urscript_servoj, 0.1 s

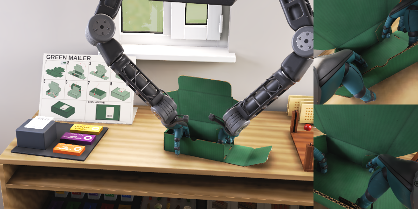R joints -31 34 -70 79 -93 -50 152, -22 -123 25, 6 33 -94, 100 -5 5, 96, tips 16 -12 123, 23 108 123, 6 101 125, -10 40 66. L joints -41 13 -59 72 -90 -46 119, -67 15 19, -4 -11 -99, -100 7 3, 73, tips 14 -2 124, 24 -91 126, 6 -90 125, -10 -40 66. Torso joints 695. Base. Camera -1631 -410 867, 88 30 -38, 32 -95 1
servoj([-0.5482, 0.5990, -1.2293, 1.3773, -1.6155, -0.8640, 2.6452]) # right
rq_move(0) # right
set_thumb([0.016, -0.012, 0.123]) # right
set_index([0.023, 0.108, 0.123]) # right
set_middle([0.006, 0.101, 0.125]) # right
set_ring([-0.010, 0.040, 0.066]) # right
servoj([-0.7140, 0.2320, -1.0267, 1.2586, -1.5780, -0.8108, 2.0823]) # left
rq_move(62) # left
set_thumb([0.014, -0.002, 0.124]) # left
set_index([0.024, -0.091, 0.126]) # left
set_middle([0.006, -0.090, 0.125]) # left
set_ring([-0.010, -0.040, 0.066]) # left
set_torso([0.695])
set_base([0.000, 0.000, 0.0000])

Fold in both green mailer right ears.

servoj([-0.5481, 0.5779, -1.2245, 1.3781, -1.6065, -0.8661, 2.6275]) # right
set_thumb([0.018, -0.017, 0.121]) # right
set_index([0.024, 0.109, 0.123]) # right
servoj([-0.6992, 0.2255, -1.0096, 1.2439, -1.5304, -0.7581, 2.0524]) # left
rq_move(43) # left
set_middle([0.008, -0.103, 0.127]) # left
set_torso([0.694])
set_base([0.000, 0.000, -0.0001])
